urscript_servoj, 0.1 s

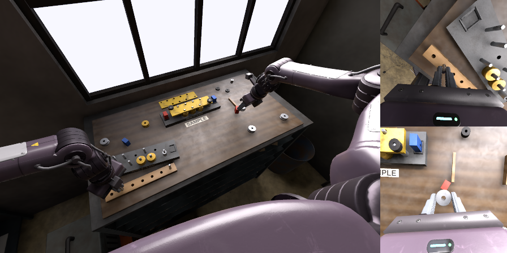R joints 94 63 -118 70 -47 12 -92, 588 -479 86, 33 9 -94, 25 -97 -1, 38. L joints 93 45 -116 118 -67 -9 27, 379 173 63, 0 0 -100, 73 -68 0, 8. Torso joints 836. Base. Camera 128 -26 660, 58 -20 -79, -32 -95 0
servoj([1.6466, 1.1068, -2.0677, 1.2202, -0.8181, 0.2054, -1.6111]) # right
rq_move(167) # right
servoj([1.6222, 0.7888, -2.0326, 2.0540, -1.1711, -0.1629, 0.4708]) # left
rq_move(236) # left
set_torso([0.836])
set_base([0.000, 0.000, 0.0000])

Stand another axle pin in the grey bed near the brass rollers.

servoj([1.6661, 1.1157, -2.0541, 1.2922, -0.8457, 0.1511, -1.5649]) # right
rq_move(254) # right
servoj([1.6445, 0.7958, -2.0264, 2.0714, -1.1862, -0.1465, 0.4822]) # left
rq_move(255) # left
set_torso([0.839])
set_base([0.000, 0.000, -0.0002])
